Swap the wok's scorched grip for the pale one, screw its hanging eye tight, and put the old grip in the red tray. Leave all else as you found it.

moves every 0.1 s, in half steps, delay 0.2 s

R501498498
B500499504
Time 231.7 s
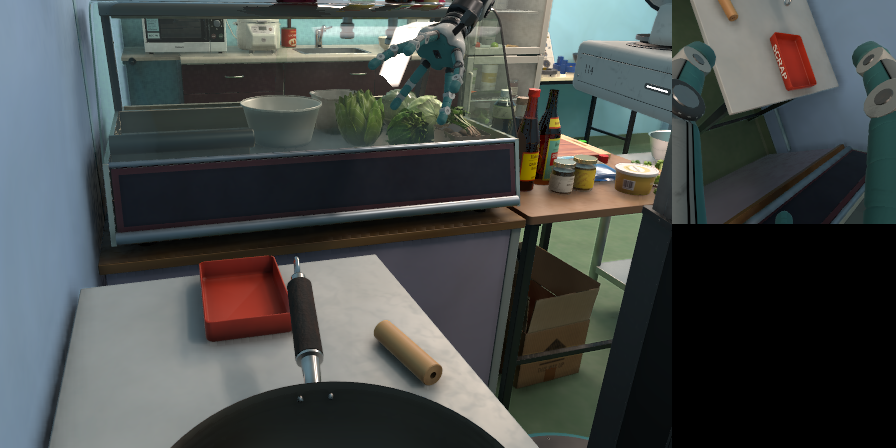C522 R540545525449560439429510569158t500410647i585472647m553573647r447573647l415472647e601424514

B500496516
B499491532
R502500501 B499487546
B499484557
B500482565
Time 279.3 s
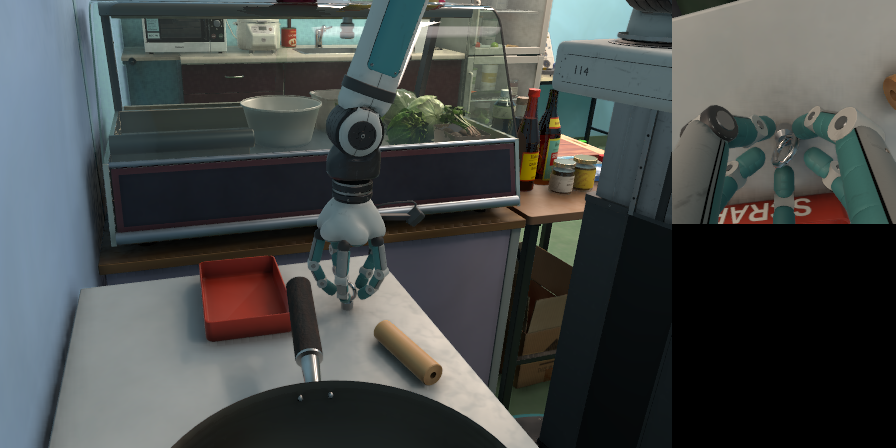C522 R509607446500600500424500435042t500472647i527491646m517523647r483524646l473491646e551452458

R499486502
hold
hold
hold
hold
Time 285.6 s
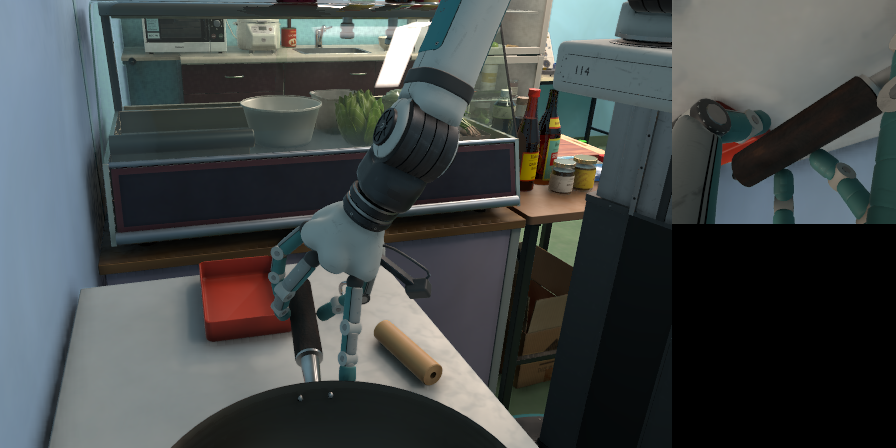C522 R493593400453587516413458475042t500471646i611464631m517524646r483523647l387463629e566454427

Rt500504500m498496500r503496500
Rt500504500m498496500r501499500
Rt500499500m497496500r499501500
Rt500503499i501500499m498498499r502497499l501500501
Rt500508496i499500501m496495496r505493496l505501504
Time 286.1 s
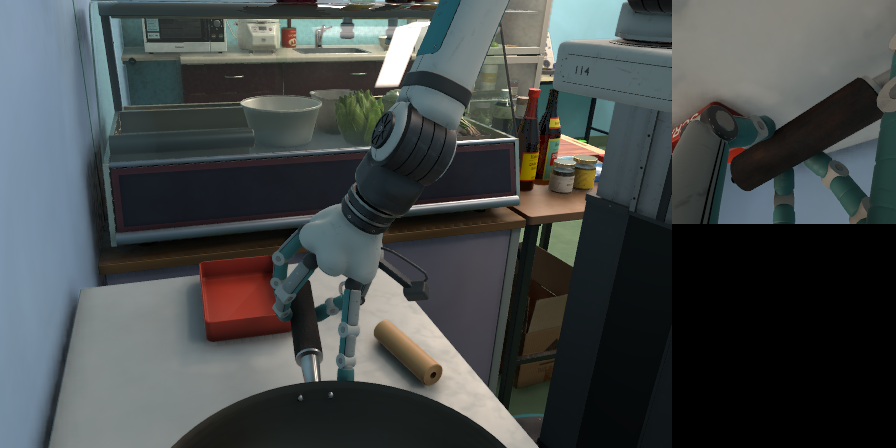C522 R493593400453587516413457475033t500475647i611464631m514520647r486520647l387463629e566454427

Rt500513494i496501504m494492495r507490495l506502505
R500498504t500513494i494502505m494491495r507490495l506502505
R499494517i493502506r506491496l506502505
R496490533i494502505m495491496r505491496l506502505
R493484554i494502504l506502504
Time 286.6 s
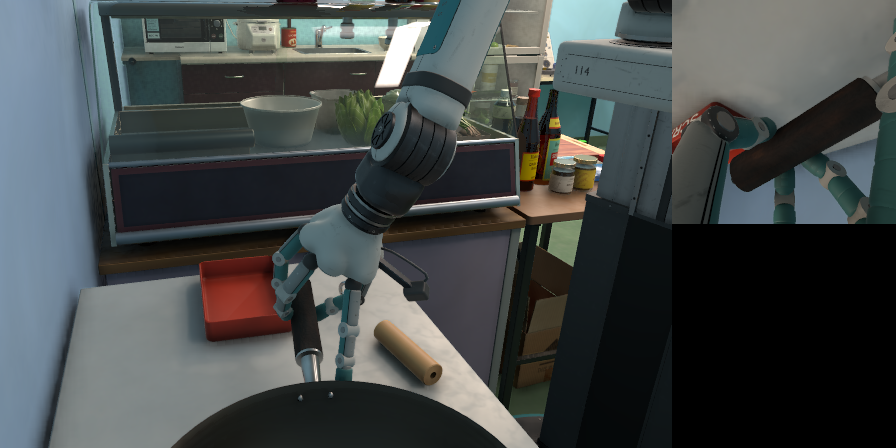C522 R493593400453587516413458474030t500476646i606465635m513518646r488519646l393465634e566454428

R491480570i497501502m496491495l506502504
R489476578t500512494i498501502r504490495l506502504
R491476579i496501503l507502504
R491476579i497501502l507502504
R489476578i500501500m496491496l506502503
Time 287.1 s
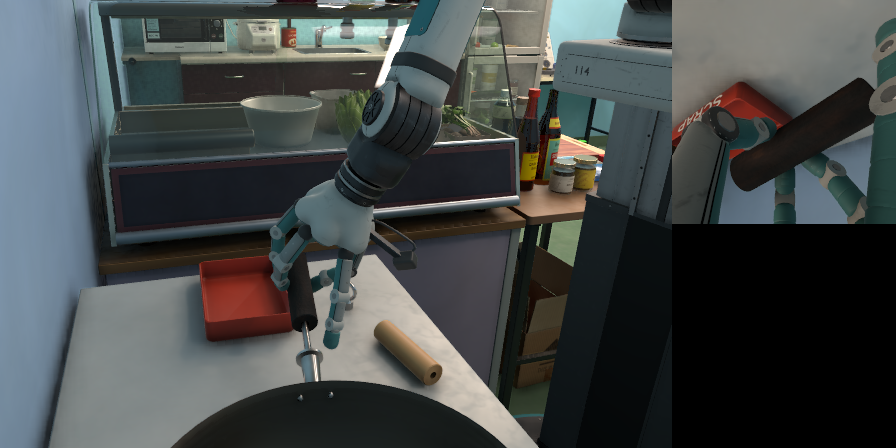C522 R490589416453587516413457475029t500476646i601467640m513518646r488518646l402468641e564446438

R489478574i502499498l505502502
R491482564
R496488538
R501496513
hold
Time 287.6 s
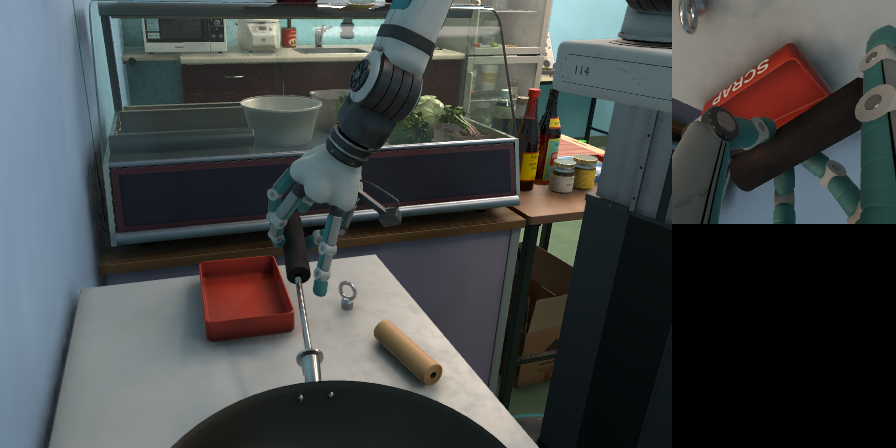C522 R487584435453587516413457475029t500476646i595469643m513518646r487518646l411471645e563441448

Rm497491496r504491496
hold
hold
R484496521498500495500
R467494540493498490500
